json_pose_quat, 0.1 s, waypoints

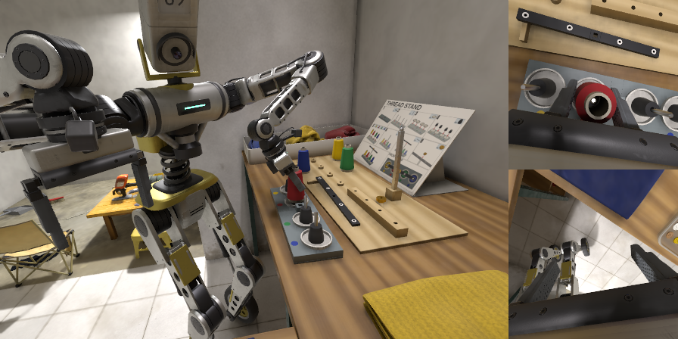R 310 -347 1037, 0 0 -100, 0 -100 0, 110. L 350 159 891, 37 34 -87, 68 -74 0, 49. Base. Camera 681 -445 1208, -60 72 -35, 79 61 -9
{"right": {"position": [0.310, -0.347, 1.037], "rotation": [0.000, 1.000, 0.000, 0.000], "gripper": 0.110}, "left": {"position": [0.350, 0.159, 0.891], "rotation": [0.094, -0.900, -0.350, -0.241], "gripper": 0.049}, "base": [0.000, 0.000, 0.000]}

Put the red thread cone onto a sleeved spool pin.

{"right": {"position": [0.311, -0.347, 1.037]}, "left": {"position": [0.350, 0.159, 0.884], "rotation": [0.094, -0.900, -0.349, -0.244], "gripper": 0.039}}
